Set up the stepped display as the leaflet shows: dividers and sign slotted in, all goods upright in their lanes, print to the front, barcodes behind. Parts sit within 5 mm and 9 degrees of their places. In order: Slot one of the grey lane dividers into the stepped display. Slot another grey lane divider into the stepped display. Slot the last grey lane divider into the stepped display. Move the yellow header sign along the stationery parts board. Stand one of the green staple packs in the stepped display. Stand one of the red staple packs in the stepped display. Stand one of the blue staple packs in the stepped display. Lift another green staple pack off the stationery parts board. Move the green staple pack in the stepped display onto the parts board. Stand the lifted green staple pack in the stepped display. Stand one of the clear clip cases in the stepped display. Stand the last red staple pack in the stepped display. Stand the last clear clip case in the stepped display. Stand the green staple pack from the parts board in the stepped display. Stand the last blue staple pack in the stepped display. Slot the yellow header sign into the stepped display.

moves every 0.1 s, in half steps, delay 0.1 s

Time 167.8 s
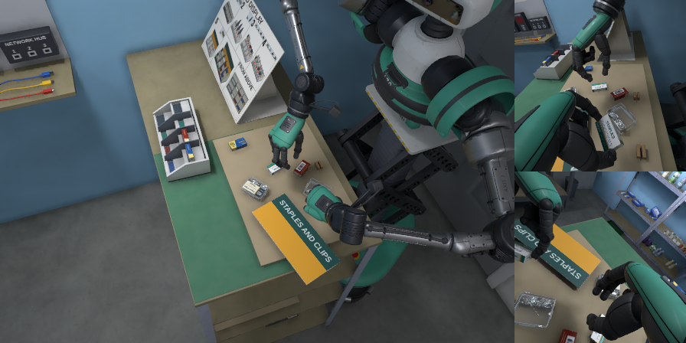C555 R530734427516598492430505429028t515525624i524568625m506568625r490540566l479539560e525652527 L552735394530586541576504435031t515485624i515423625m507455563r489457556l478458551e637694349

R524460466490482484500t500504499i500497499m500498499r500500499l500500499e503492497 L500486506527470463500
R527460467490482484500t500498501i500501501m500501501r500500501l500500501 L501486504526472461500
R527462467490482484500 L502486506528472458500
R524460466490482484500 L502486506527474456500
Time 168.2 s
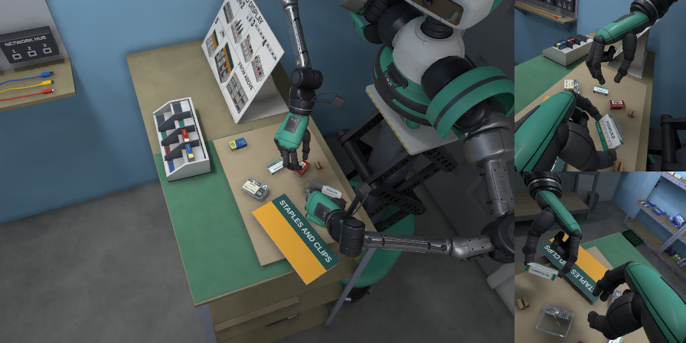C555 R536726420528595489441508420024t515528624i524566625m506567625r490540566l479539560e526651527 L553731396540565564588492453031t515485624i515423625m507455563r489457556l478458551e637695350

R524462466491482486500 L502488506527474456500
R527462467491482486500 L503488508527476456500
R527462467490482484500 L505488507527478456500
R524464470490484484500 L505488507526480455500
